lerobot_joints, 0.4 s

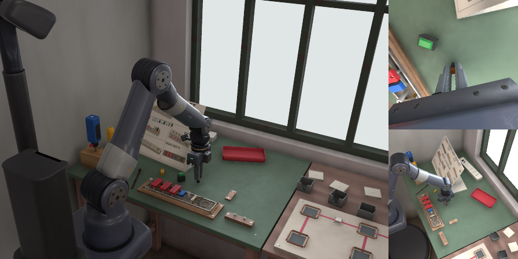R joints 12 38 93 0 50 -102, 485 -93 31, 0 0 -100, 100 -1 0, 11. Torso joints 484. Base. Camera -666 -685 882, 79 42 -45, 48 -87 3
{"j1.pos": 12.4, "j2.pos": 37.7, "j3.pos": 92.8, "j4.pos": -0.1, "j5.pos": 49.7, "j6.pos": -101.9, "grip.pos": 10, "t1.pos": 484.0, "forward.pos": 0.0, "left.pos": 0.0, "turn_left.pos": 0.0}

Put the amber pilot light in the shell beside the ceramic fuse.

{"j1.pos": 14.6, "j2.pos": 32.3, "j3.pos": 95.3, "j4.pos": -0.1, "j5.pos": 52.5, "j6.pos": -104.1, "grip.pos": 7, "t1.pos": 484.0, "forward.pos": 0.0, "left.pos": 0.0, "turn_left.pos": 0.0}
